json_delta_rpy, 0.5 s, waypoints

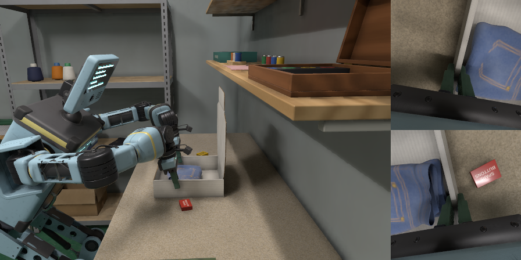R 587 -136 56, 24 -1 -97, -1 -100 0, 9. L 589 124 58, 24 0 -97, -1 -100 -1, 9. Base. Camera 650 -1147 561, 1 96 -27, 100 -2 -1

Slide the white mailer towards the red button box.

{"right": {"position": {"x": -14.6, "y": 3.0, "z": 1.0}, "rotation": {"roll": 0.5, "pitch": 0.1, "yaw": 0.5}, "grip": 0.00}, "left": {"position": {"x": -13.8, "y": -2.1, "z": 0.0}, "rotation": {"roll": -0.3, "pitch": -0.1, "yaw": -0.2}, "grip": 0.00}, "base": {"forward": -0.1, "left": -0.2, "turn_left": 0.0}}
